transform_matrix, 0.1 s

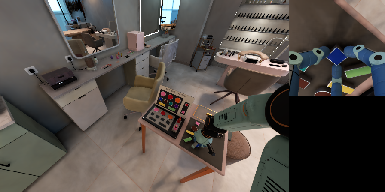R 390 -20 16, 0 0 -100, 19 98 0, 28, tips 0 -22 146, 19 11 146, -20 11 146. Base. Camera 50 235 689, 69 22 -69, 31 -95 0
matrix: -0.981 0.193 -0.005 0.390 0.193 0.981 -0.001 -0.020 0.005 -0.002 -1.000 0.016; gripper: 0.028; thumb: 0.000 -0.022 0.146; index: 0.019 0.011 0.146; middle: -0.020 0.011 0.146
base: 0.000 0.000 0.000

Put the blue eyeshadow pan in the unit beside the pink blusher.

matrix: -0.981 0.193 -0.005 0.390 0.193 0.981 -0.001 -0.020 0.004 -0.002 -1.000 0.017; gripper: 0.013; thumb: 0.000 -0.013 0.143; index: 0.007 0.004 0.140; middle: -0.008 0.005 0.141
